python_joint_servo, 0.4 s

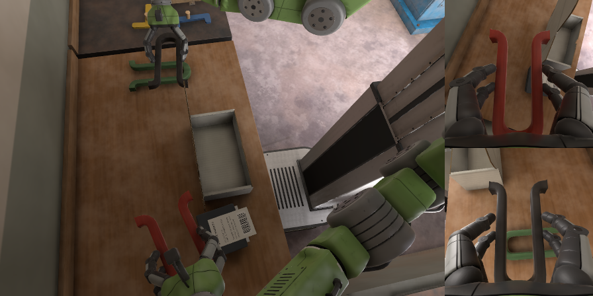R joints 32 25 42 28 97 -147 41, 559 -328 130, 4 64 -77, 100 -7 0, 77, tips 18 -46 147, 18 46 146, -18 49 147, -18 -49 146. L joints 26 0 88 26 100 -150 72, 548 267 264, 20 -54 -82, -94 -34 0, 76, tips 18 46 147, 18 -46 147, -18 -49 146, -18 49 146. Torso joints 776. Base. Camera 491 278 803, -9 -37 -93, -99 14 3
right.servo_j([0.558, 0.445, 0.734, 0.493, 1.693, -2.563, 0.709])
right.gripper.move(0.077)
right.move_thumb(0.018, -0.046, 0.147)
right.move_index(0.018, 0.046, 0.146)
right.move_middle(-0.018, 0.049, 0.147)
right.move_ring(-0.018, -0.049, 0.146)
left.servo_j([0.461, 0.008, 1.534, 0.462, 1.752, -2.614, 1.249])
left.gripper.move(0.076)
left.move_thumb(0.018, 0.046, 0.147)
left.move_index(0.018, -0.046, 0.147)
left.move_middle(-0.018, -0.049, 0.146)
left.move_ring(-0.018, 0.049, 0.146)
torso.move(0.776)
base.move(0.000, 0.000, 0.000)

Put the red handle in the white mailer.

right.servo_j([0.558, 0.447, 0.732, 0.493, 1.692, -2.562, 0.709])
right.move_thumb(0.018, -0.047, 0.147)
right.move_middle(-0.018, 0.010, 0.140)
right.move_ring(-0.018, -0.011, 0.139)
left.servo_j([0.460, 0.010, 1.533, 0.462, 1.751, -2.614, 1.249])
left.gripper.move(0.077)
left.move_middle(-0.018, -0.011, 0.140)
left.move_ring(-0.018, 0.010, 0.139)
base.move(-0.014, -0.002, 0.003)
